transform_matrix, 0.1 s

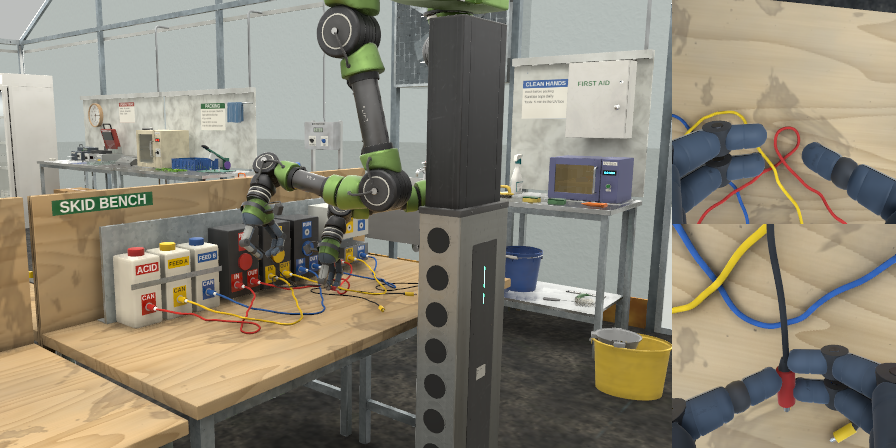R 267 85 66, 5 -2 -100, 33 -94 4, 4, tips 0 -10 127, 12 10 130, -12 12 130. L 262 334 203, -26 0 -97, 0 100 0, 24, tips 0 21 130, 12 -20 130, -12 -20 130. Base. Camera -920 1420 546, 65 -74 -16, -75 -66 0
right matrix: 0.943 0.329 0.047 0.267 0.331 -0.944 -0.021 0.085 0.037 0.035 -0.999 0.066; gripper: 0.004; thumb: 0.000 -0.010 0.127; index: 0.012 0.010 0.130; middle: -0.012 0.012 0.130
left matrix: -0.967 0.001 -0.256 0.262 0.001 1.000 -0.002 0.334 0.256 -0.002 -0.967 0.203; gripper: 0.024; thumb: 0.000 0.021 0.130; index: 0.012 -0.020 0.130; middle: -0.012 -0.020 0.130
base: 0.000 0.000 0.000

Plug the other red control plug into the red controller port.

right matrix: 0.813 0.571 0.112 0.282 0.570 -0.820 0.044 0.054 0.117 0.029 -0.993 0.111; gripper: 0.000; thumb: 0.000 0.003 0.118; index: 0.012 -0.001 0.123; middle: -0.012 -0.001 0.124
left matrix: -0.967 0.001 -0.255 0.262 0.001 1.000 -0.001 0.334 0.255 -0.001 -0.967 0.203; thumb: 0.000 0.021 0.129; middle: -0.012 -0.021 0.131
